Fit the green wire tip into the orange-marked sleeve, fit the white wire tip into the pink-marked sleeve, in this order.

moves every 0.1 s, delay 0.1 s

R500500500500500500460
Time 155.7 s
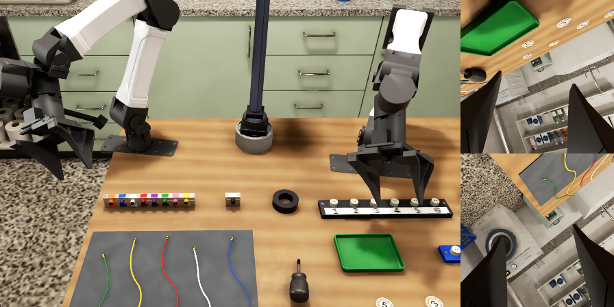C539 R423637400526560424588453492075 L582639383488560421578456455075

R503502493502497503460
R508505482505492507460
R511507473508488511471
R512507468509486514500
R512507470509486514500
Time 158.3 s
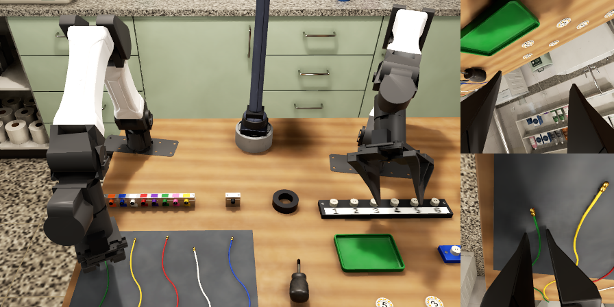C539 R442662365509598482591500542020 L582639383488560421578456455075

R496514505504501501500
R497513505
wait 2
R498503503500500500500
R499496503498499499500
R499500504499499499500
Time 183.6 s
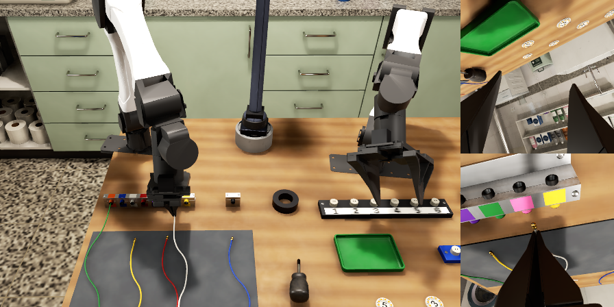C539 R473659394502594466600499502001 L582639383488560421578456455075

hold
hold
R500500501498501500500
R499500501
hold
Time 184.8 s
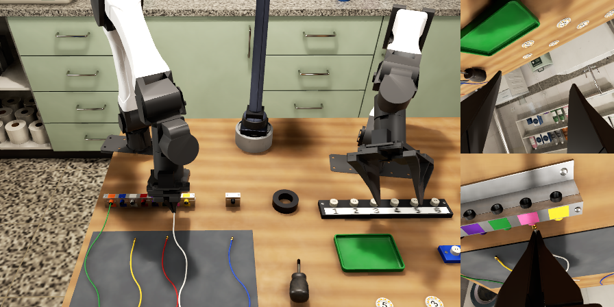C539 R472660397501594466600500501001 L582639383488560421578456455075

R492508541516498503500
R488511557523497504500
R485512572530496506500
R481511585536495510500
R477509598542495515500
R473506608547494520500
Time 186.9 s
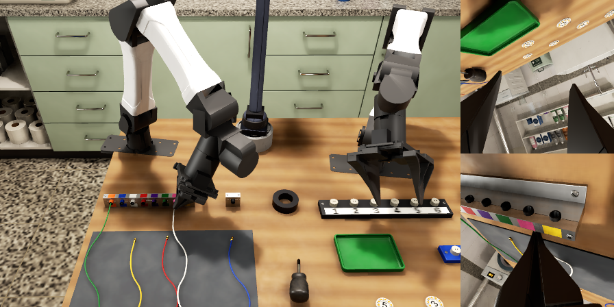C539 R471660401458584466589545503001 L582639383488560421578456455075

R463493638565506491500
R466498631561503492500
R470502618555501494500
R476505604548499496500
R480508590541498498500
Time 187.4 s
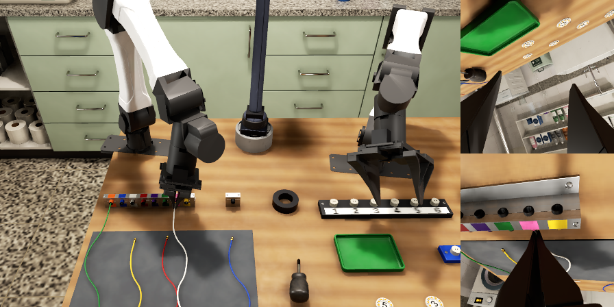C539 R472660400485593465599517502001 L582639383488560421578456455075

R485510574534498497500
R490509558527498495500
R495508542519498494500
R498505525512498493500
R502501509504499492500
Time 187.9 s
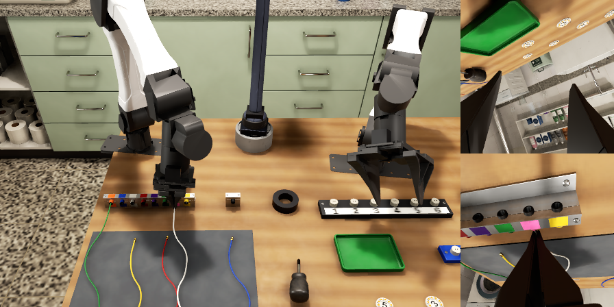C539 R472659399493593465600508501001 L582639383488560421578456455075

R505495493497499491500
R507490480491500491500
R507489477490501492500
R508489478489501493500
hold
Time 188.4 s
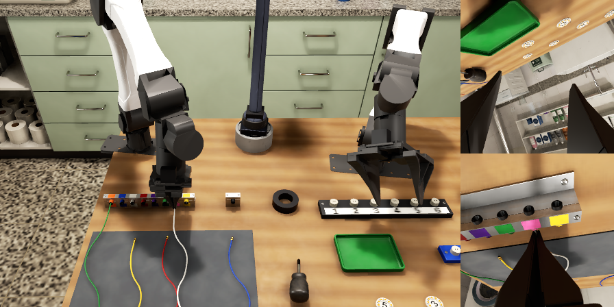C539 R472659398499594465600501500001 L582639383488560421578456455075

hold
R504496494497499496500
R500502510505498498500
R497506526512497500500
R493509542519497502500
R489511559527497503500
R485512575534496504500
R481511589541496508500
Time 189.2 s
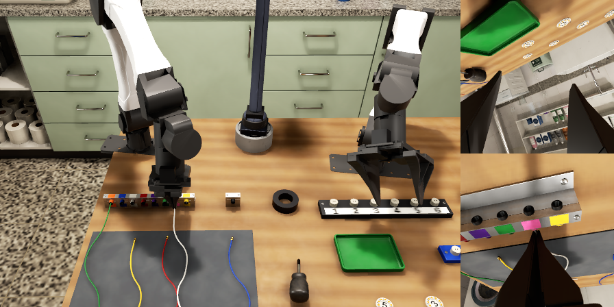C539 R472660400500594466600501502001 L582639383488560421578456455075

R477509603547495511500
R473506615553495516500
R469502627557494521500
R464498637562494524500
R460492647567495526500
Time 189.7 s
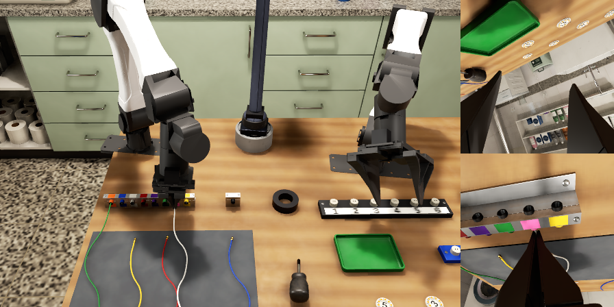C539 R472660400492595469600509503001 L582639383488560421578456455075

R457486653571497529500
R455480658574498532500
R454475660576500535500
R455470658576501537500
R459469649573503539500
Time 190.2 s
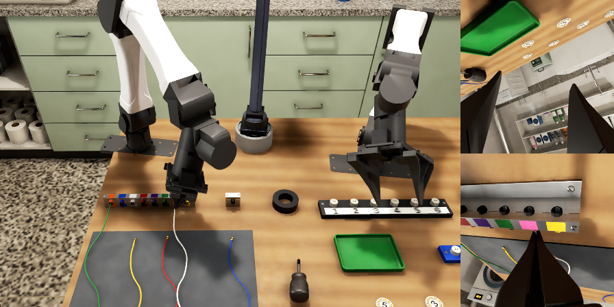C539 R471660402471591470595532505001 L582639383488560421578456455075

R465470639568505539500
R471473627562508538500
R475476619558511534500
R472475626561513522500
R466474636565517509500
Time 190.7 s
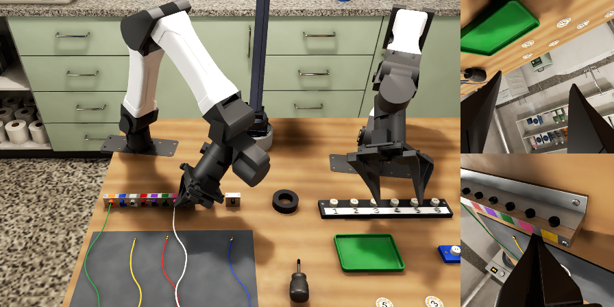C539 R471659402443576468578562506001 L582639383488560421578456455075

R461473646568519500500
R456473654573519495500
R455475658575517494500
R455478660576513495500
R457483657574510495500
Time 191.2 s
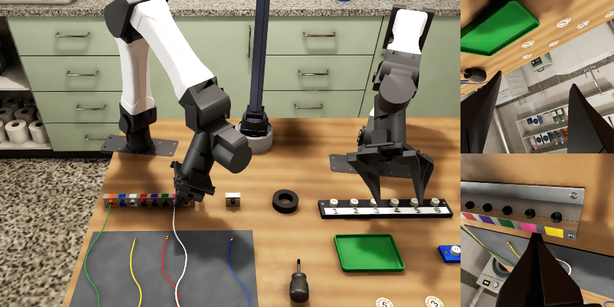C539 R471660402464588468592539504001 L581639383488560421578456455075

R460488651571506495500
R464494639565503497500
R468499626558501499500
R473503612552500500500
R478506597545499499500
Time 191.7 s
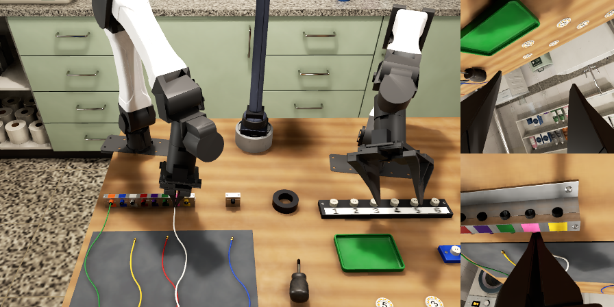C539 R471660402485593467599517503001 L582639383488560421578456455075

R482509583538498499500
R486511568531498497500
R490510552524498496500
R494508536517499495500
R497505519509499494500
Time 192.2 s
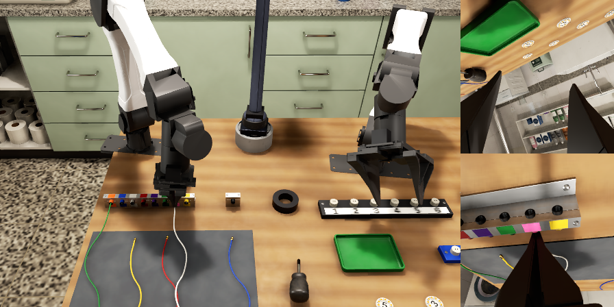C539 R472659401494594467600508502001 L582639383488560421578456455075

R500501503501500493500
R502495488494501493500
R504490475489502493500
R504489473487502493500
R504489473
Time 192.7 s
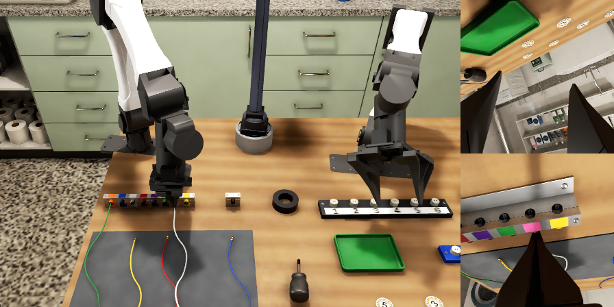C539 R472659400499594466600501501001 L582639383488560421578456455075

hold
hold
R502494485493501499524
R500494493498500500500
R501479489499500499500
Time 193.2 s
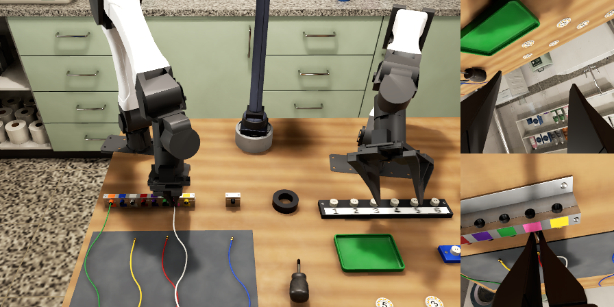C539 R472659400501594466600499501016 L582639383488560421578456455075

R502459482497500499500
R501445476493500499500
R497439477491500501500
R494437478489500501500
R494437478489500501500
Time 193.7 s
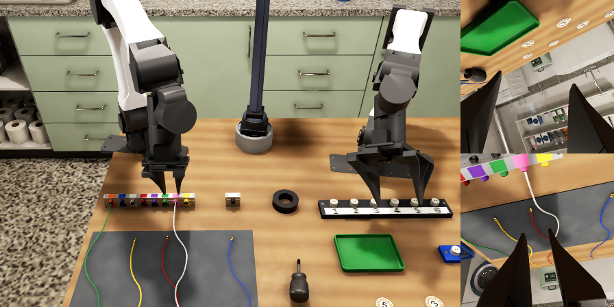C539 R472637391501591458600499501025 L582639383488560421578456455075

R496446481491500501500
R497458486494500502500
R498477491
R498491495
hold
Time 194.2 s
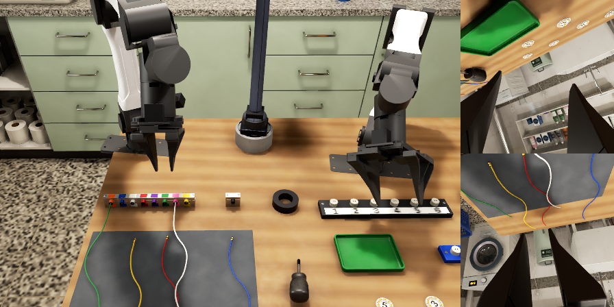C539 R472621385501587451600500501025 L582639383488560421578456455075

hold
hold
hold
hold
hold
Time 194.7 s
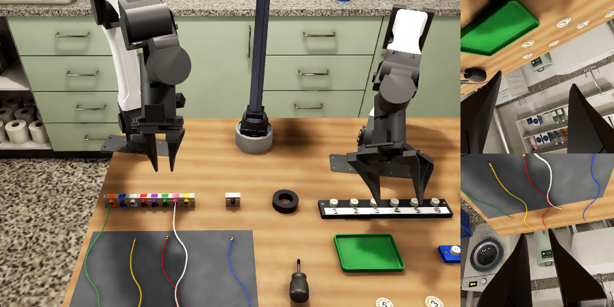C539 R472621385501587451600500501025 L582639383488560421578456455075

hold
hold
hold
hold
hold
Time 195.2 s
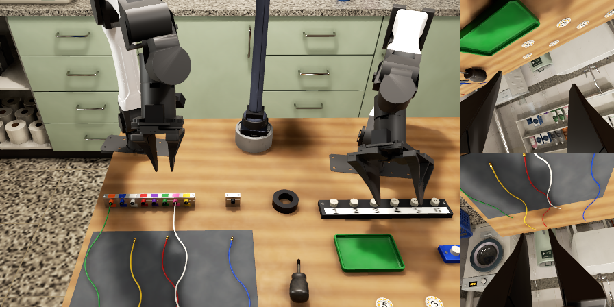C539 R472621385501587451600500501025 L582639383488560421578456455075

done
